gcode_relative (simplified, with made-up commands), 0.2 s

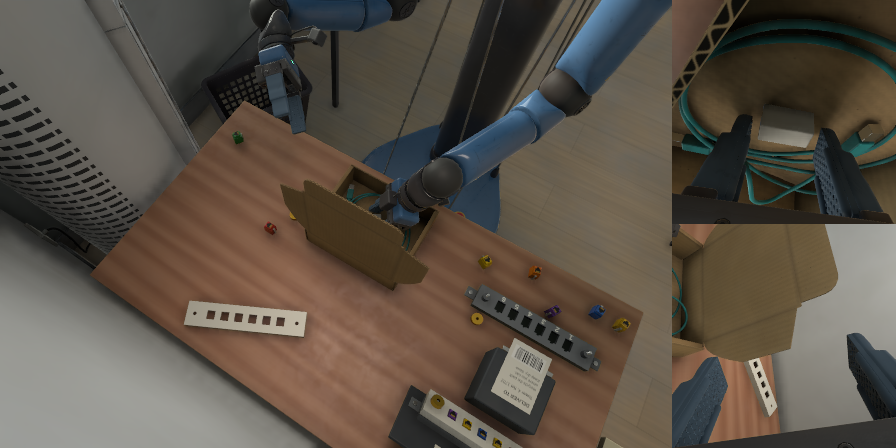R 520 -189 272, 64 72 -28, 37 3 93, 94. L 495 15 30, 29 -39 -87, 81 59 0, 49. Base. Camera 875 191 944, -32 -25 -92, -60 80 -1

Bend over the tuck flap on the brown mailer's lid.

T2 G91 G1 X0.1 Y-0.1 Z16.7
